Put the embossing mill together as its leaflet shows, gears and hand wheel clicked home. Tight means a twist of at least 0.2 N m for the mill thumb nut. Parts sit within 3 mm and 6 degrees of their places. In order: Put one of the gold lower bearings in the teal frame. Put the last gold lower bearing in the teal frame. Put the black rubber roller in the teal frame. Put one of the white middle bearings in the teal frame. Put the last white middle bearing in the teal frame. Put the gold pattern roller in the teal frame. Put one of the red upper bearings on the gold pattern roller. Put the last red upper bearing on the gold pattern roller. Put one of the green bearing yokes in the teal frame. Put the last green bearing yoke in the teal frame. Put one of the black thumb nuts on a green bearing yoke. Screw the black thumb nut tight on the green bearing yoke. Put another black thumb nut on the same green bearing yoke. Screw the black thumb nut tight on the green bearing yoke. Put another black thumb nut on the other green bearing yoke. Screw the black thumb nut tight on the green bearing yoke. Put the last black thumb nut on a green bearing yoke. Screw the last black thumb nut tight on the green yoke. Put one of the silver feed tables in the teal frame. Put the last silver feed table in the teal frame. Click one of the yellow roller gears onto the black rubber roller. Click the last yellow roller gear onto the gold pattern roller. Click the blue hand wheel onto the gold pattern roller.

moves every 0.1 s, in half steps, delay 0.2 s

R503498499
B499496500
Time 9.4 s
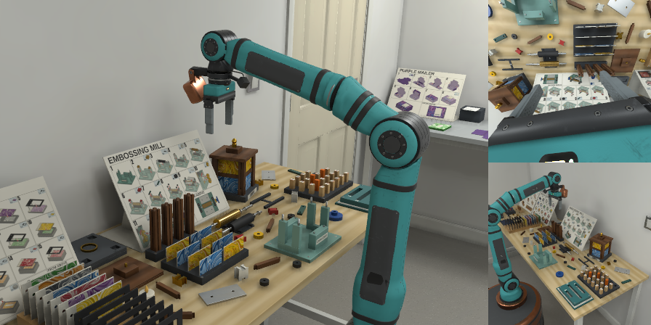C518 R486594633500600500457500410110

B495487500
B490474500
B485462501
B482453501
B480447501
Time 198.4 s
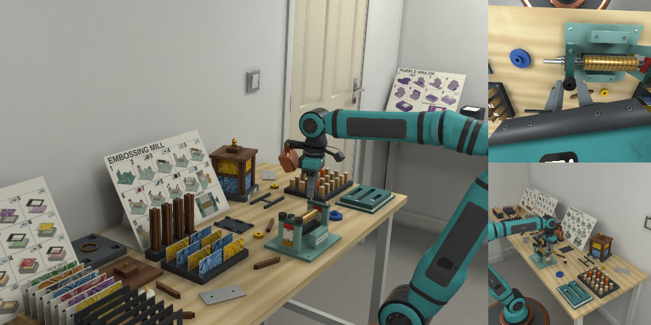C518 R558653652500600500462500407024

R502510501
hold
R501502498
hold
hold
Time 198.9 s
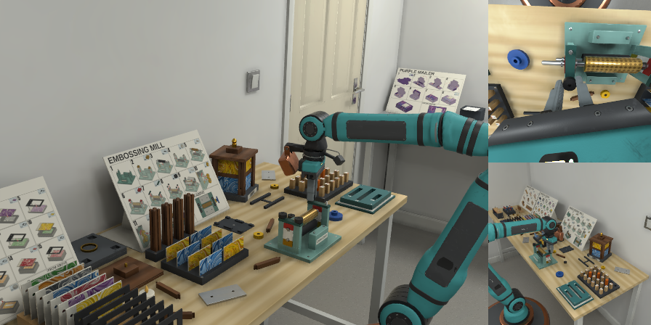C518 R558655652500600500463500407024

R502502501500542500500
R502502501500584500500
R502502501500618500500
R502502501500628500500
R502502501500632500500
R502502501500634500500
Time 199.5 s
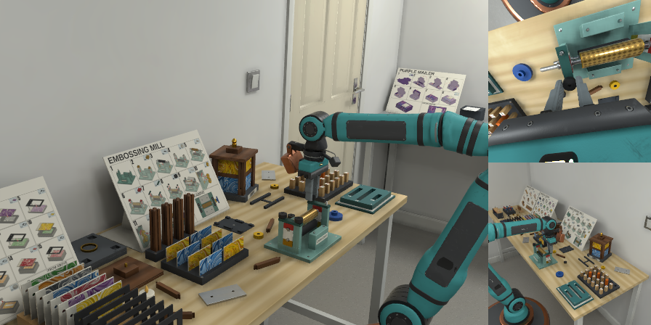C518 R558655652500600500426500433024

R502502501500634500500
R502502501500634500500
R502502501500632500500
R502502501499632502500
R502502501499634502500
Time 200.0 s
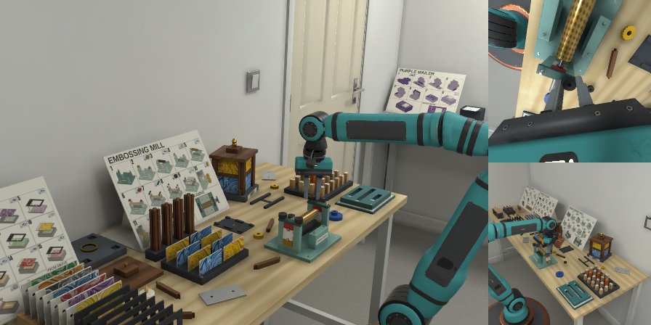C518 R558655652500600500402500521024

R502502501500634500500
R502502501500634500500
R502502501500634500500
R502502501500634500500
R502502501500628500500
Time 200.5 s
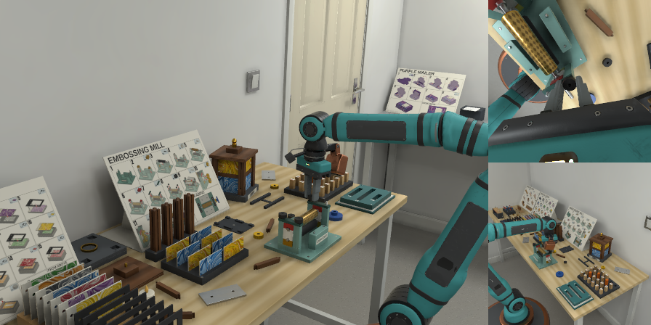C518 R558655652499600500470500595024

R503502499500596500500
R503502499500560500510
R503502499500528500509
hold
hold
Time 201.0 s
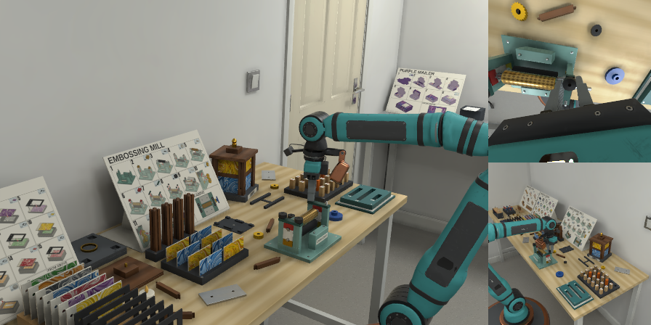C518 R558655652500600500530500595034

hold
hold
R502496501500456500500
R502498501500410500500
R500498500500374500500
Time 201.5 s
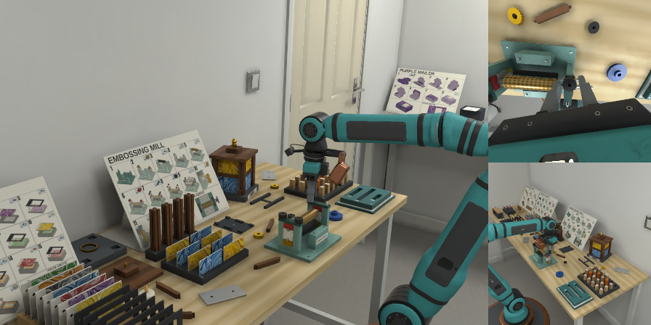C518 R558655652500600500528500596033

R501498498500362500500
R501498498500358500500
R503498499500356500500
R502498501500356500500
R502498501502356501500
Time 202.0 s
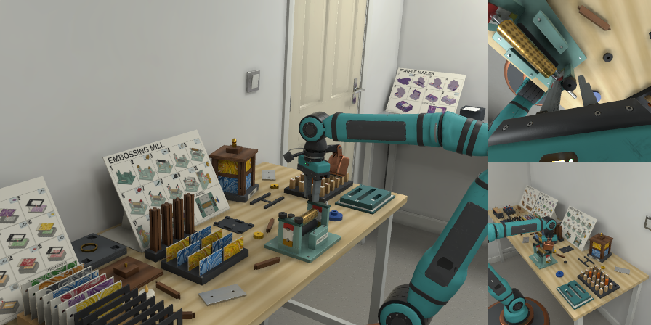C518 R558655652500600500438500578033

R502498501502358501500
R503498499502358501500
R503498499500358500500
R501498498500356500500
R501498498500356500500
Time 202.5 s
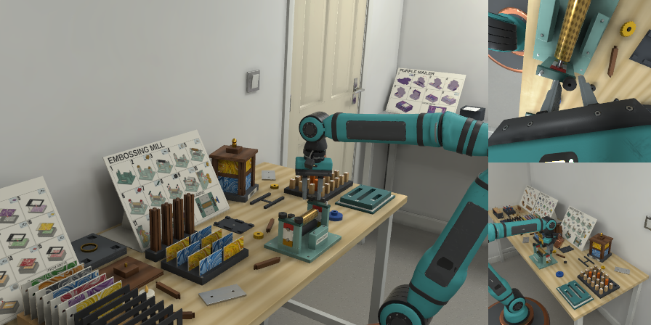C518 R558655652500600500401500487033

R501498498500356500500
R503498499499358502500
R502498501499358502500
R502500501499358502500
R502500501502358501500
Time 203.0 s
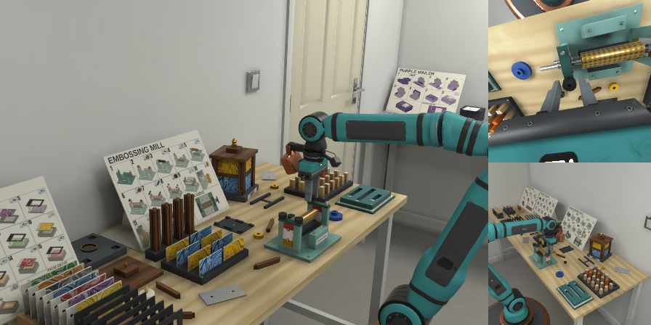C518 R558655652500600500460500408033

R503498499502356501500
R503498499500356500500
R501498498500356500500
R500498500500358500500
R500498500500358500500
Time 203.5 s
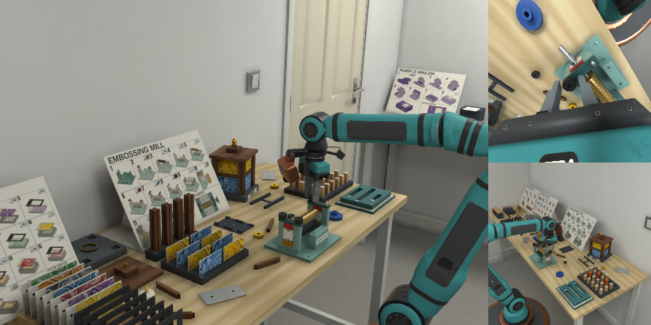C518 R558655652499600500566501425033

R502498501500358500500
R502498501500358500500
R502498501500356500500
R501498498500356500500
R501498498501364498500
